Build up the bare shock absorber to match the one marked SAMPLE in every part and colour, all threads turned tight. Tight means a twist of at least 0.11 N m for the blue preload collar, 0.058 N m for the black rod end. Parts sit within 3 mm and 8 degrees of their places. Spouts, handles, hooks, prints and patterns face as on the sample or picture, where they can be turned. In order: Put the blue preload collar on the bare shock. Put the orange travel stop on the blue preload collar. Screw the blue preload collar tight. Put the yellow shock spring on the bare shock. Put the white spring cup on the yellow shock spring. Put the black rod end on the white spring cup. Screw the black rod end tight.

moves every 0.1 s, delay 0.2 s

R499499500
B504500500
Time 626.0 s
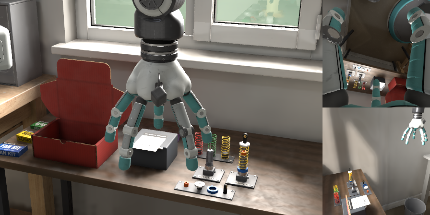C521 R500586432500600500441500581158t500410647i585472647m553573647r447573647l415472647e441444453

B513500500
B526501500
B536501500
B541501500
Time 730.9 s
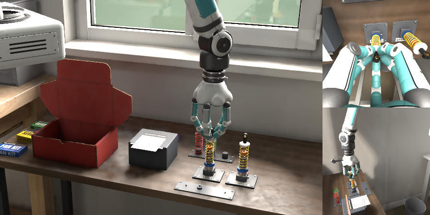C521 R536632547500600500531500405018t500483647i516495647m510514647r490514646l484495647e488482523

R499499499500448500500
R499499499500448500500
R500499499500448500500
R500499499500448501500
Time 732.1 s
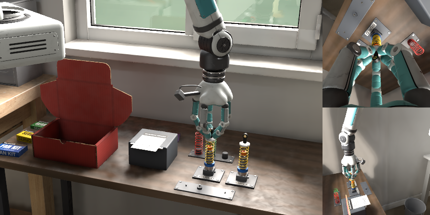C521 R536632547500600500545500589018t500483647i516495647m510514647r490514646l484495647e488482523

R499499499500448500500
R500499499500448500500
R500499499500448500500
R499499499500448500500
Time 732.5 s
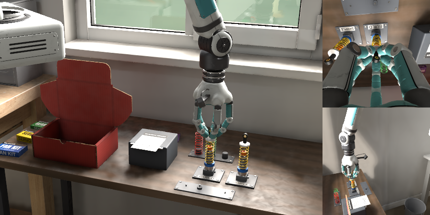C521 R536632547500600500469500595018t500483647i516495647m510514647r490514646l484495647e488482523

R499499499500448500500
R500499499500448500500
R500499499500448500500
R499499499500448500500
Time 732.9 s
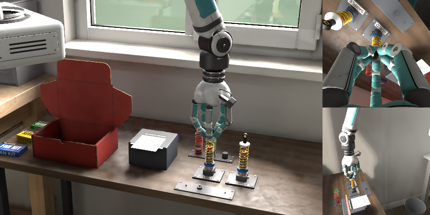C521 R536632547500600500411500545018t500483647i516495647m510514647r490514646l484495647e488482523

R499499499500452500500
R499499499500470500500
hold
hold
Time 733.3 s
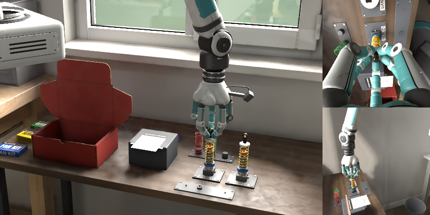C521 R536631547500600500403500475018t500483647i516495647m510514647r490514646l484495647e488482523

hold
Rt500504500i497501500m498497500r502498500l504501500
R500500500t500505500i495501500m497496500r503496500l505502500
R500500500500501500500t500505500i495501500m497495500l505502500
R500499499t500505500i495501500m496495500r503496500l506502500
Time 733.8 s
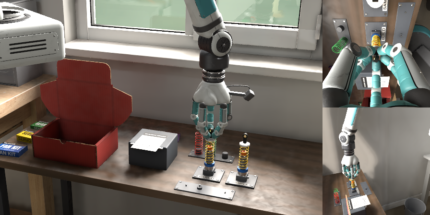C521 R536632547500600500404500472015t500485647i515496647m509513647r491513647l485495647e488482523

R500499499500501500500t500505500i495502500m496495500r503496500l506502500
R499499499500505500500t500506500i494502500m499499499r503495500l508502501
R499500499501522500500t500503498i496501498m497495497r502497498l505501497
R499500499501541500500t500506495i491503493m493490493r505493494l510503492
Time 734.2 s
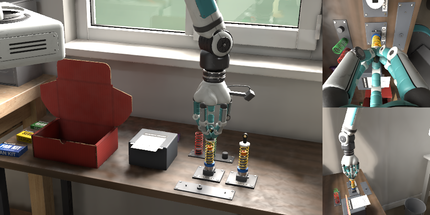C521 R536632547500600500403500474007t500490648i511497648m507510649r493510648l489497649e488482523

R499500499500550500500t500510493i486505490m489486490r508489491l514505489
R499499499500552500500t500511493i485506489m489486489r508488491l516505489
R499499499500552500500i486505491m489487490l515505490
R499499499500552500500m490487490
